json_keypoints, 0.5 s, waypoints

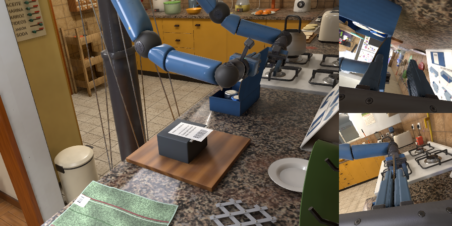R 568 -24 225, 6 100 -1, 98 -6 -17, 6. L 563 168 115, 0 -92 -38, 98 7 -17, 44. Base. Camera 921 -1085 542, -52 74 -43, 83 55 -8
{"right": {"points": [561.1, -144.0, 225.5, 555.3, -23.4, 226.8, 581.1, -25.0, 222.4]}, "left": {"points": [562.8, 278.9, 160.8, 594.3, 170.3, 109.4, 531.3, 165.9, 120.2]}, "base": [0.0, 0.0, 0.000]}

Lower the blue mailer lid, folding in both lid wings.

{"right": {"points": [560.1, -144.1, 225.7, 558.9, -23.7, 226.8, 578.8, -25.2, 223.4]}, "left": {"points": [551.6, 246.5, 162.1, 574.2, 134.9, 112.2, 510.8, 135.8, 123.1]}, "base": [-0.1, 0.0, 0.000]}
